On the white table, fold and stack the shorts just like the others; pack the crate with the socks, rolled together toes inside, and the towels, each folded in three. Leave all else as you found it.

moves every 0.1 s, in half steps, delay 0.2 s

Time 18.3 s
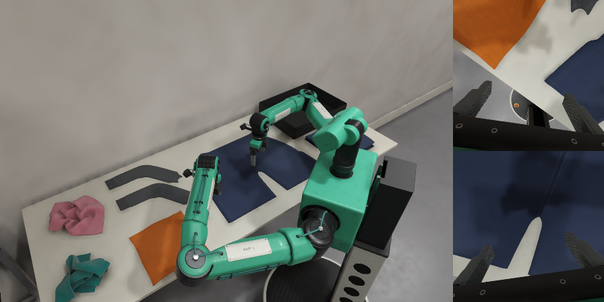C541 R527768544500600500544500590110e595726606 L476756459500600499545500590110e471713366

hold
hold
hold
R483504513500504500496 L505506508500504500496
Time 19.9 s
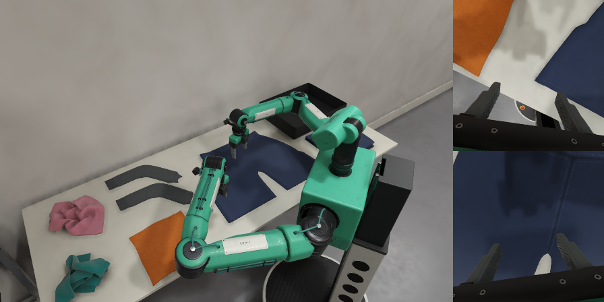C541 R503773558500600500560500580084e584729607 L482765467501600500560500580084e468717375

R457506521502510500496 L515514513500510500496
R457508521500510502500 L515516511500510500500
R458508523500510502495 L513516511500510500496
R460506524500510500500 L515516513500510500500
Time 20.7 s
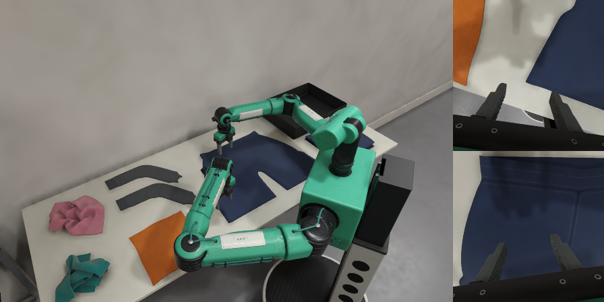C541 R484776568501600500571500570067e571730601 L488772472500600499571500570066e466721383

R458506523500510502496 L515514513500510500496
R458506523502510500500 L515516513500510500500
R458506523502510500495 L515516511500510500496e497506518
R459508521500510500500 L513516511500510500500e497502516
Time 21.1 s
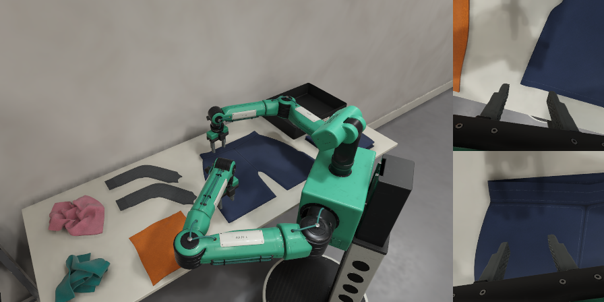C541 R475778574500600500576500565059e565730598 L491776475500600500576500564058e465723386

R459508521500512502496 L513514513500510500495
R458508523500512502500 L515516513500510500500
R461506522502510500500 L515514511500510500500
R475502512 L510508507
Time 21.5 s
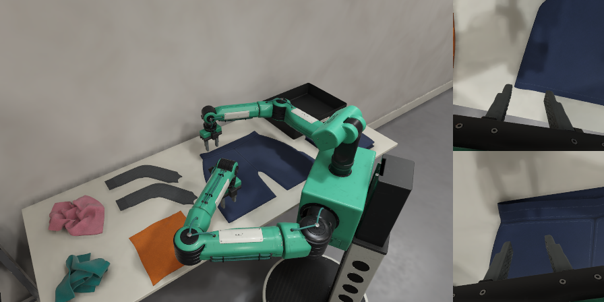C541 R465780579500600499581500558050e558731593 L493780478500600500581500559049e465723390

hold
R502496500500500502500 L502498498
hold
hold
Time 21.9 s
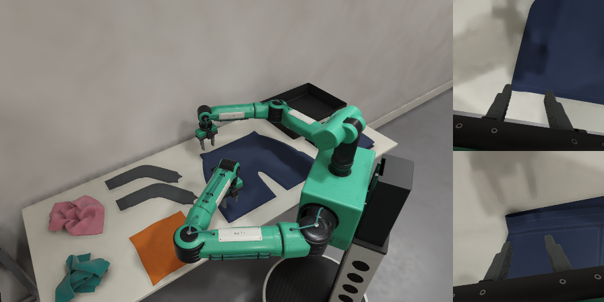C541 R462781580500600500583500556050e555731591 L495781479500600500583500556049e465724392

hold
hold
R502496496 L502498498
hold
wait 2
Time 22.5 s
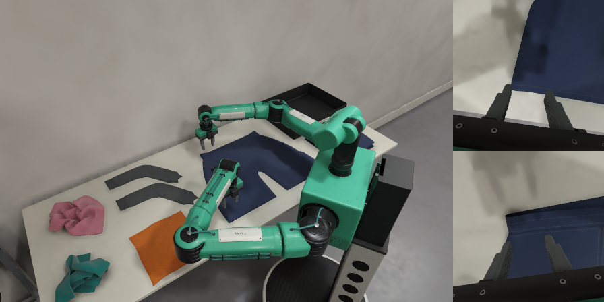C541 R462781580500600500583500556050e556731591 L495781479500600500582500557049e465724391

R500510500 L502510496
R498522500 L504520496
R498528500 L506526494
R498526500 L506526496
R498526500 L504528496502502502500
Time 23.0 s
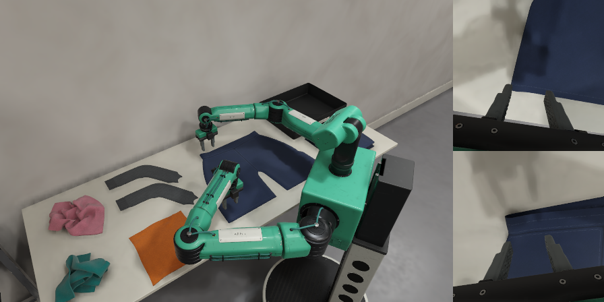C541 R461784580500600500583500556050e555733590 L495784478500600500582500557049e464726391

R498524500 L506528496
R496526500 L504526494
R496526498 L504524494
R498526498 L504526496
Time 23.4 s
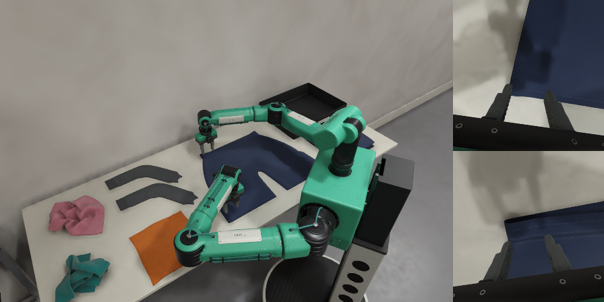C541 R460789581500600500583500556050e554735589 L496790478500600500583500556049e464729391

R498524500 L506526496
R498526502 L506526496
R498524500 L504524496
R500516500 L504516496
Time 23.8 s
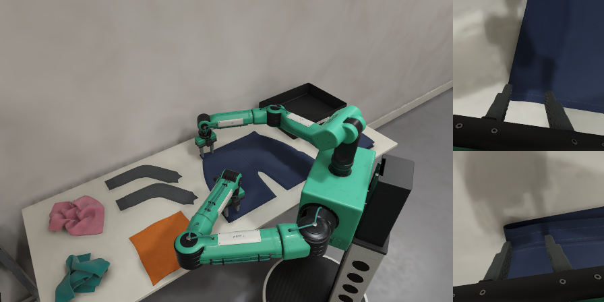C541 R459795581500600500583500556050e553738588 L496795477500600500583500556049e465733390

L502504498
hold
hold
L500500500
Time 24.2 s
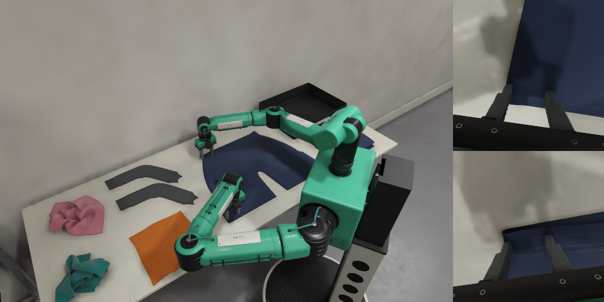C541 R459798581500600500583500556050e553739588 L497798477500600500583500556049e465734390

R502502498 L500502500
hold
hold
hold
L502500498
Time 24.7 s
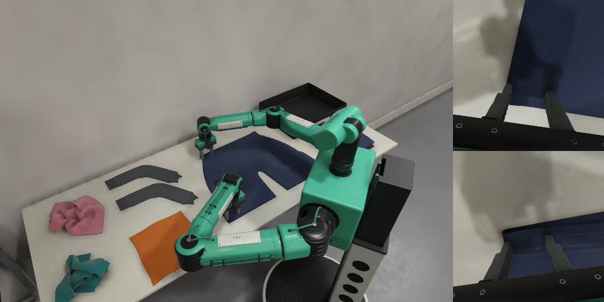C541 R459798581500600500583500556050e553739588 L497799477500600500583500556049e465734390

L502502498
L502502500
hold
hold
hold
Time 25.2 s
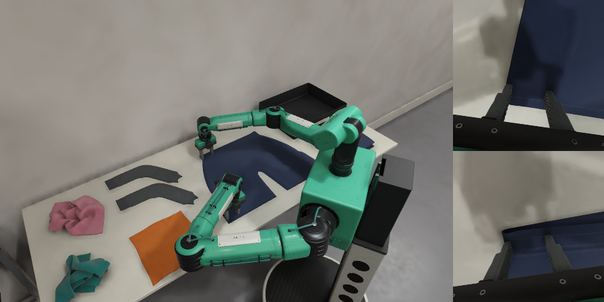C541 R459798581500600500583500556050e553739588 L497799477500600500583500556049e465735390

L502500498
L502502498
hold
L500500500
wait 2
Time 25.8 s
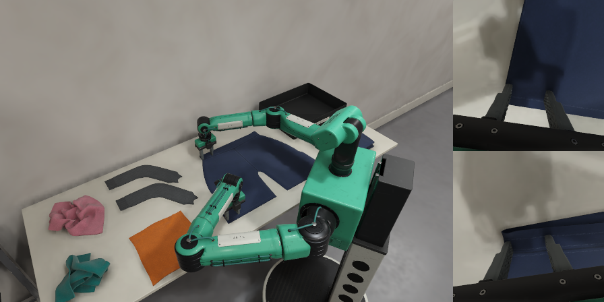C541 R459798581500600500583500556050e553739588 L497799477500600500583500556049e465735390

L502502500
hold
L502502498
hold
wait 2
